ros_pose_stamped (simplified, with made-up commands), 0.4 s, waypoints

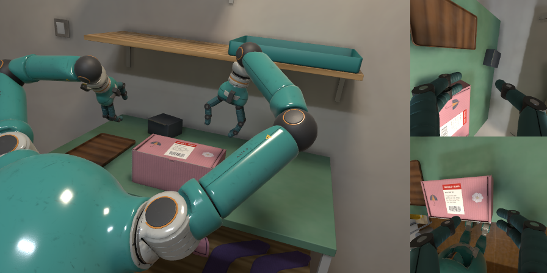R 540 -125 239, 1 27 -96, 18 -95 -26, 64, tips 0 -41 146, 12 40 147, -12 40 147. L 481 220 237, 73 16 -66, 65 13 75, 59, tips 0 39 145, 12 -38 147, -12 -37 147. Base. Camera -338 -497 595, 83 40 -38, 46 -88 9
right_pose: {position: {x: 0.5400, y: -0.1250, z: 0.2388}, orientation: {x: -0.987, y: -0.091, z: -0.018, w: 0.133}}
right_gripper: {position: 0.0642}
right_thumb: {thumb_x: 0.0000, thumb_y: -0.0410, thumb_z: 0.1456}
right_index: {index_x: 0.0115, index_y: 0.0400, index_z: 0.1471}
right_middle: {middle_x: -0.0115, middle_y: 0.0405, middle_z: 0.1470}
left_pose: {position: {x: 0.4814, y: 0.2200, z: 0.2365}, orientation: {x: 0.577, y: 0.707, z: 0.322, w: 0.253}}
left_gripper: {position: 0.0592}
left_thumb: {thumb_x: 0.0000, thumb_y: 0.0388, thumb_z: 0.1454}
left_index: {index_x: 0.0115, index_y: -0.0377, index_z: 0.1466}
left_middle: {middle_x: -0.0115, middle_y: -0.0374, middle_z: 0.1468}
base: {forward: 0.0000, left: 0.0000, turn_left: 0.000}

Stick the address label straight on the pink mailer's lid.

right_pose: {position: {x: 0.5416, y: -0.1292, z: 0.2398}, orientation: {x: -0.987, y: -0.091, z: -0.018, w: 0.130}}
right_gripper: {position: 0.0644}
right_thumb: {thumb_x: 0.0000, thumb_y: -0.0408, thumb_z: 0.1456}
right_index: {index_x: 0.0115, index_y: 0.0397, index_z: 0.1471}
right_middle: {middle_x: -0.0115, middle_y: 0.0401, middle_z: 0.1469}
left_pose: {position: {x: 0.4815, y: 0.2202, z: 0.2367}, orientation: {x: 0.577, y: 0.707, z: 0.322, w: 0.253}}
left_gripper: {position: 0.0599}
left_thumb: {thumb_x: 0.0000, thumb_y: 0.0388, thumb_z: 0.1453}
left_index: {index_x: 0.0115, index_y: -0.0377, index_z: 0.1464}
left_middle: {middle_x: -0.0115, middle_y: -0.0377, middle_z: 0.1468}
